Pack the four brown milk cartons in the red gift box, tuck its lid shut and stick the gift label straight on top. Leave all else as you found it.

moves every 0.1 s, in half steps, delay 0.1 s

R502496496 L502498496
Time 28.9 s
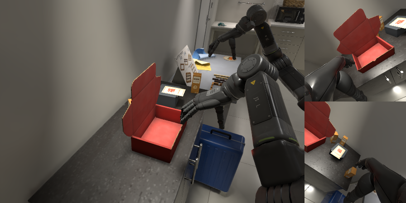C533 R587585483500600500407500537096t515488623i521606624m504606625r487607622l472604602e660594479 L539600371500600500593500464096t515512623i521394624m504394625r487393622l472396602e554578287

R502492496 L502492496e496504504
R504478496e498486498 L504480496e493506510
R504462496e496472496 L504462498e491500517
R504448496e494460494 L504448496e493490518
R502438496e492450495 L502438496500500502500e495480520
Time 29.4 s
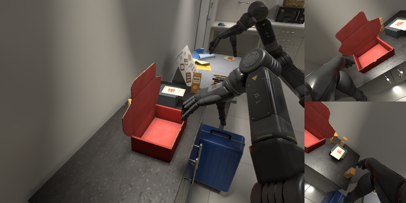C533 R587580483500600500407500537096t515488623i521606624m504606625r487607622l472604602e659592478 L540595371500600500593500463096t515512623i521394624m504394625r487393622l472396602e553579288

R502440496e494448494 L500442498e497476518
R500446498e500450496 L500448498e499474514
R500452498e502452498 L500452498e499472512
R500450498e500452498 L500452498e499472514
R500450496e500454498 L500452498e499474514
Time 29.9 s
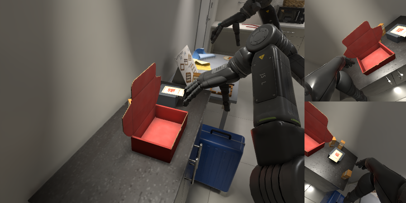C533 R587566483500600500407500537096t515488623i521606624m504606625r487607622l472604602e658579477 L539582371500600500593500463096t515512623i521394624m504394625r487393622l472396602e553573292

R500452496e500456498 L500454496e497478516
R500462496e504460500 L500462496500500498500e495486516
R500474498e506472502 L502476498e495496516
L502490498e495510514
Le496512508
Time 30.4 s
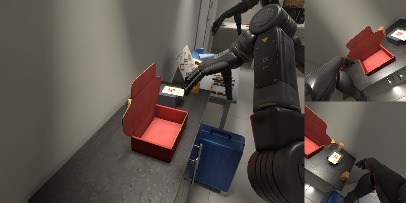C533 R586558483500600500407500537096t515488623i521606624m504606625r487607622l472604602e659569477 L539573371500600500593500463096t515512623i521394624m504394625r487393622l472396602e552568296

hold
hold
L502498496
hold
Li499500500m500505500r500501500
Li497500500m500529496r500518501l500505503
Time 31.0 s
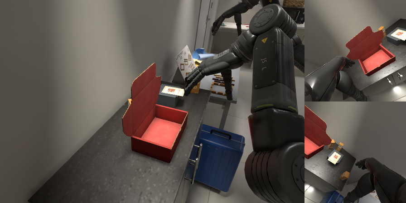C533 R587558483500600500407500537096t515488623i521606624m504606625r487607622l472604602e659568477 L539573371500600500593499463096t515512623i521394624m504394625r487393622l472396602e552569297

Li496500500m501553477r501548490l503533506
Li496500500m502551460r502562461l507560489
Li497500500m502529457r502542450l507556459
Lm501509473r501515460l502527455
Lm500501490l501504474
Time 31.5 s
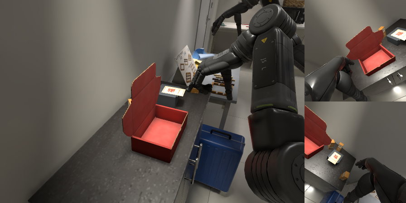C533 R587558483500600500407500537096t515488623i521606624m504606625r487607622l472604602e659568477 L539573371500600500593499463073t515512623i516395624m506455586r489459585l478458589e552569297

Lm500500497
Lr501500498l501500498
Ri499500500m500495500r500499500 Lr501500498l501500498
Ri497500500m500471496r500482501l500495503
Ri495500500m501447477r501452490l503467506 Lr500500499l500500498
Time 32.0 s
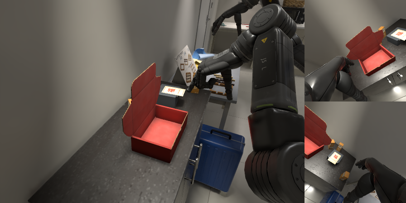C533 R587558483500600500407500537096t515488623i520606624m504602625r487605622l472604602e659568477 L539573371500600500593499463072t515512623i515396624m506456575r490460567l479462562e552569297

Rm502449460r502439461l507440489
Ri497500500m502471457r502459450l507445459
Rm501491473r501485463l502473455 Ll500499499
Rm500499490r501498482l501496474
Rm500499497l500501491
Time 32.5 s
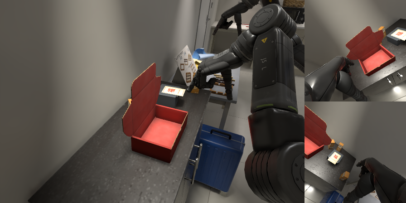C533 R587558483500600500407500537072t515488623i515605624m506544576r490540572l478538566e659568477 L539573371500600500593499463072t515512623i515396624m506456575r490460566l479461560e552569297

Rr500500496l500500496
R500496494r500500498l500501497
R498498492498498502500
R493498486496496504500
R487498483494494506500l501500500
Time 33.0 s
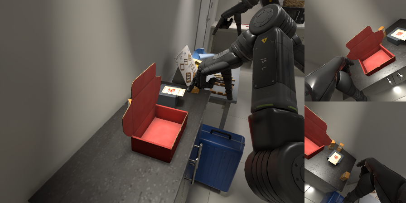C533 R586558483499600499407500536072t515488623i515605624m506543575r490540566l478539560e659568477 L539573371500600500593499463072t515512623i515396624m506456575r490460566l479461559e552569297

R481498477493494508500e502500500
R476498471491492511500e504496500
R474498464487490513500e510498501
R469496456481488515500e508502502
R467496450477488515500e508502502
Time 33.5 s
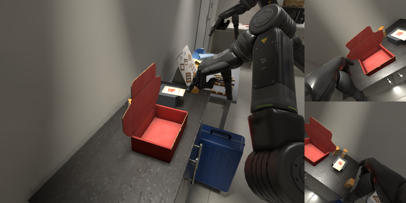C533 R580558476492599490405495530072t515488623i515605624m506543575r490540566l479539560e660569477 L539573371500600500593499463072t515512623i515396624m506456575r490460566l479461559e552570297

R465494446473488518500e508504502
R464490440469488518500e510502501
R464486434463488520500e510500501
R466482430455490521500e510498501
R468476430449490519500e512502501
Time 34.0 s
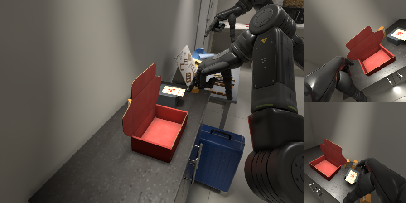C533 R570556462480591464403487522072t515488623i515605624m506543575r490540566l479539560e661568477 L539573371500600500593499463072t515512623i515396624m506456575r490460566l479461559e552569297

R470470432443492520500e510500501
R472462436437496518500e516504503
R472454444431500516500e516506503
R473446456425502515500e514500501
R474444472419506513500e516502501
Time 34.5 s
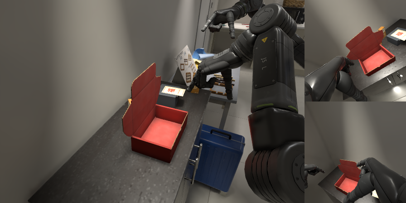C533 R562547445470558424405485526072t515488623i515605624m506543575r490540566l479539560e664568478 L539573371500600500593499463072t515512623i515396624m506456575r490460566l479461559e552569297

R474440494412510509500e516508503
R473440516406516506500e516506503
R472446540398520500500e520504503
R481448555385520493500e526506502
R499450556379514485500
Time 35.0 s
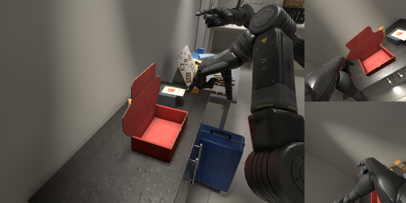C533 R555530448458487410409508541072t515488623i515605624m506543575r490540566l479539560e668569478 L539573371500600500593499463072t515512623i515396624m506456575r490460566l479461559e552569297

R515456545379504481500
R524466539383496481500
R524478539383492481500
R523490541383488481500
R522496539379486483500
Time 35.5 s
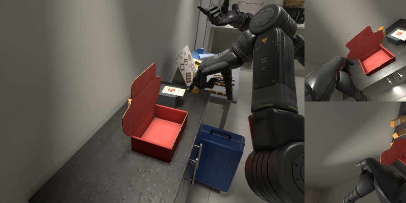C533 R558520462449423461415552508072t515488623i515605624m506543575r490540566l479539560e676571479 L539573371500600500593499463072t515512623i515396624m506456575r490460566l479461559e552569297

R520498533379484485500
R518498525379482489500
R515500517381480491500e510502499
R511506513377480492500e508498500
R503504520375482492500e496488498
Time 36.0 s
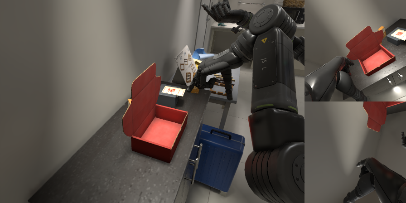C533 R562521473440428536425536445072t515488623i515605624m506543575r490540566l479539560e680573479 L539573371501600500593499463072t515512623i515396624m506456575r490460566l479461559e552569297

R488502531383486491500
R476496536397492490500
R472496528407492488500
R473500512413490487500
R476502497415488485500e464482496
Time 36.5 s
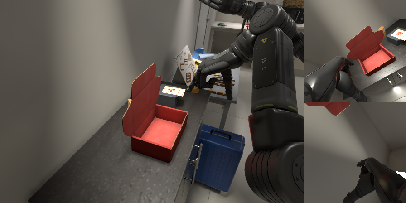C533 R557524482431487571432480430072t515488623i515605624m506543575r490540566l479539560e676568478 L539573371500600500593499463072t515512623i515396624m506456575r490460566l479461559e552569297

R479502481417486485500e460480494
R482502467419484483500
R485500457425482483500
R489500449427480480500
R497508448430482474500
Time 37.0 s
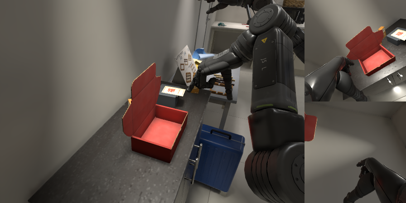C533 R552527476425542551434446447072t515488623i515605624m506543575r490540566l479539560e667563477 L539573371500600500593499463072t515512623i515396624m506456575r490460566l479461559e552569297

R510534461438490464500
R525560484451500453500e496484494
R536576504463508448500e506490498
R545574509473510450500e508490498
R549568509477510453500e508494500
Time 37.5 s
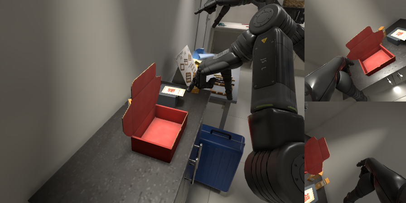C533 R557541470446581521417452470072t515488623i515605624m506543575r490540566l479539560e664559475 L539573371500600500593499463072t515512623i515396624m506456575r490460566l479461559e552569297

R550560505479510455500e506492498
R548550503481510459500
R546542499484508463500
R544536499486506467500
R542530497486506471500
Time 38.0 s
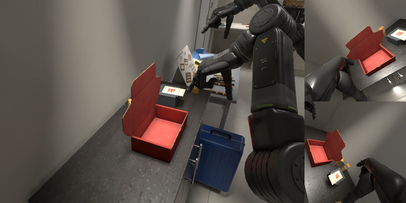C533 R569556471478597509403480483072t515488623i515605624m506543575r490540566l479539560e666558475 L539573371500600500593499463072t515512623i515396624m506456575r490460566l479461559e552570297

R538524498488506475500
R534518496491504479500
R526512496493502482500
R520508497495502486500e504492498
R514504495498502492500
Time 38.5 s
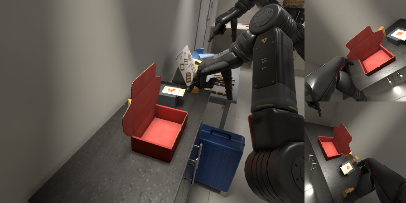C533 R578562471497600501401497488072t515488623i515605624m506543575r490540566l479539560e666559475 L539573371500600500593499463072t515512623i515396624m506456575r490460566l479461559e552570297

R510500495500502496500
hold
hold
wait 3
R502494494
hold
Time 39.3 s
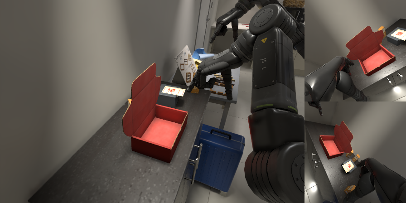C533 R580562471500600500401500489072t515488623i515605624m506543575r490540566l479539560e667558475 L539573371500600500593499463072t515512623i515396624m506456575r490460566l479461559e552569297

R502494494
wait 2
R502500498498502500500i500496501 L500498494502500502500i500501500
R504516508494516506500t500506501i500490501 L487502477504502506500t500494501i500506501e502492460
R505536518489534513500t500511501i500485501 L469508454507506512500t500489502i500510501e505486418
R508556528483550519500t500512501i500487500 L452514429509510517500t500488501i500509500e509500385
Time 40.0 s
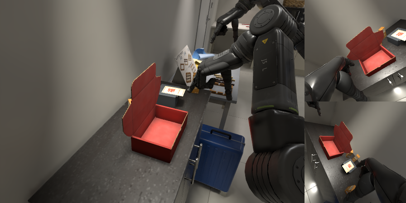C533 R580563471499600499400499492067t515489623i515600625m506543575r490540566l479539560e668558475 L538574370499600501593501463067t515511623i515401626m506456575r490460566l479461559e552569295

R510564531481560523500t500512500i500494500 L443516413511514521500t500488500
R510570537480564525500t500502500i500498500 L434522406511516521500t500490500i500507499
R508568538478564525500t500510500i500488500m500500498r500500499l500500499 L432522406511516523500t500493500i500506500m500501499r500500499
R508568538478564525500t500503500i500497500m500501500r500501500l500499500 L434522410511516523500t500499500i500499500m500501500r499500500
R510570535477566523500t500504500 L439520414511514521500t500499500i500502500
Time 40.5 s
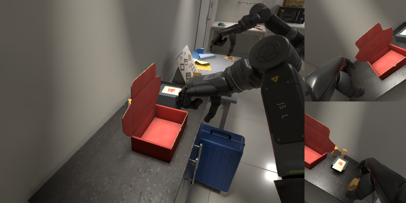C533 R581579479477597488410483541045t515504624i515585625m506543574r490540566l479539560e684572478 L523578351483598510586520454043t515493625i515414626m506456574r490460566l479461559e555576266

R510566533479564523500m500500501 L450516429509510517500t500487499i500515499m500500498r500500499l500500499
R508568536480564525500i500502500 L465510448507508514500t500499500i499500500m500499500r500500501l501500500
R506568536480564525500l500501500 L482504473504504508500i500496500r500500501
R504570536478566525500r500499500 L493500490m500500501l500500501
R504570538478566525500
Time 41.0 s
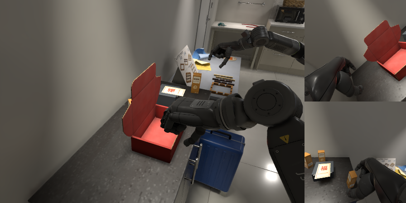C533 R582596488451587491449480584042t515508624i515585625m506544575r490541566l479539560e694581477 L512582336471594519578534448038t515489625i515416626m506456574r490460566l479461559e564585249

R502570538478566525500
R500570536477564523500
R498568534479562523500
R498556530483554519500e460494506
R497542522487542515500e466492506
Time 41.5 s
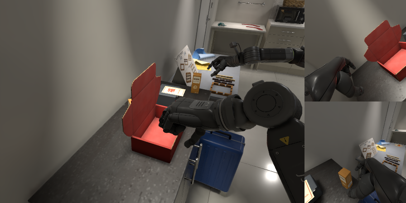C533 R581613498434575508504493600042t515508624i515585625m506543575r490540566l479539560e690582478 L511582336471594519579535449041t515492625i515415626m506456574r490460566l478461560e564585249

R497520510493524508500e478490503
R500508502e492498502
hold
R504498500500500500500
hold
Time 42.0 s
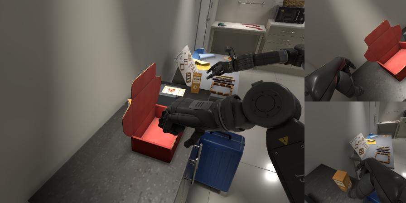C533 R581619502431571516523500597042t515508624i515585625m506543575r490540566l479539560e685581479 L511582336471594519579535449041t515492625i515415626m506456574r490460566l478461560e564585249

hold
R500498498
hold
R498498498 L502498496
hold
hold
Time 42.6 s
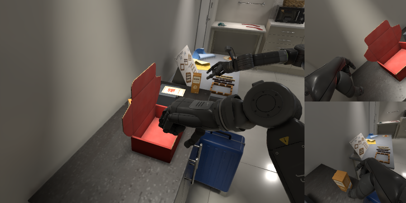C533 R580619502431571516523500597042t515508624i515585625m506543575r490540566l479539560e685581479 L511582336471594519579535449041t515492625i515415626m506456574r490460566l478461560e564585249

hold
R482520503t500501500i500499500
R464540506500502500500t500504500i500495500m500500499r500500499l500500499
R454552509t500501500i500499500m500500499r500501500l501500500
R456546509500502500500m501500500
R460540506m500500501
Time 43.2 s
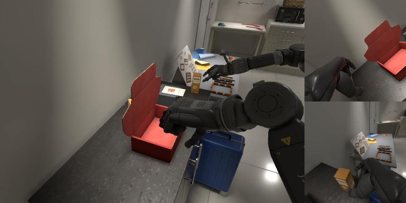C533 R575625503431571517524500597038t515510624i515582625m506544574r490540566l479539559e679581479 L512582336471594519579535449041t515492625i515415626m506456574r490460566l478461560e564585249

R468534504
R482520501
R494506500
hold
Rt500502500i500497500
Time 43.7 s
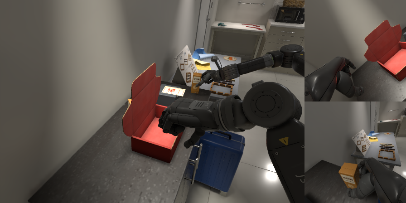C533 R568633505432571517524500597040t515509624i515584625m506544575r490541566l479539560e671582480 L511582336471594519579535449041t515492625i515415626m506456574r490460566l478461560e564585249

Rt500505500i500495500
Ri500495500
Rt500504500i500495500
Rt500503500i500495500
Rt500503500i500495500
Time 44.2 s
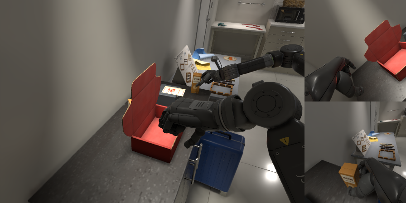C533 R568633505432571517524500597032t515514624i515578625m506544575r490541566l479539560e671582480 L511582336471594519579535449041t515492625i515415626m506456574r490460566l478461560e564585249

Rt500504500i500495500
Rt500504500i500495500
Rt500504500i500495500
Rt500505500i500501500
Rt500505500
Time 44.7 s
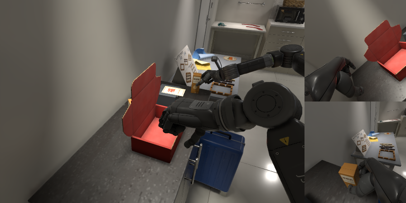C533 R568633505432571517524500597024t515519624i515572625m506543575r490541566l479539560e671582480 L511582336471594519579535449041t515492625i515415626m506456574r490460566l478461560e564585249

Rt500505500i500501500
Rt500504499i500494499m500500499
Rt501514496i502483496m500500497r500500498l500500498
Rt502524492i503474492r500500497
Rt503528491i504473491m500500497r500500497l500500497
Rm500500497r500500497
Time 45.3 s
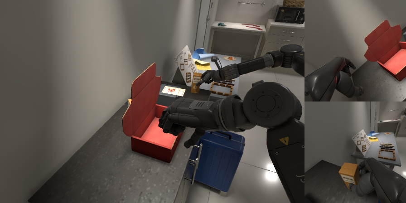C533 R568633505432571517524500597018t515524624i515571625m506544572r490541564l479540558e671582480 L511582336471594519579535449041t515492625i515415626m506456574r490460566l478461560e564585249

Ri503473491m500500497r500500497l501500498
Rm500500497r500500497l501501498
Rm500500497r500500497l500500498
Rm500500497l500500498
Rm500500497r500501497l500500498
hold
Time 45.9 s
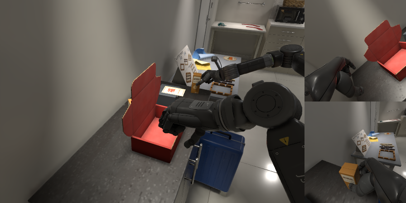C533 R568633505432571517524500597018t515524624i514571625m506544566r490540559l479540554e671582480 L511582336471594519579535449041t515492625i515415626m506456574r490460566l478461560e564585249

Rm500501498l500501498
R504496498m500501498r499501499
hold
hold
Rt502527491r500501499l500501499
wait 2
R502470492504496498500e506488500
R499444482510488495500e510482499
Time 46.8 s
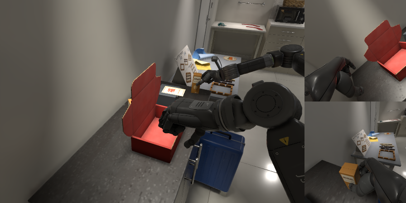C533 R568633505432571517524500597019t515524624i514571625m506545563r490543556l478542551e671582480 L511582336471594519579535449041t515492625i515415626m506456574r490460566l478461560e564585249

R494434462521474489500e512482499
R488446443533462484500e510490499
R486454431539456480500e506492500
R483454427539454480500e500488498
R483456423539454480500e498484498
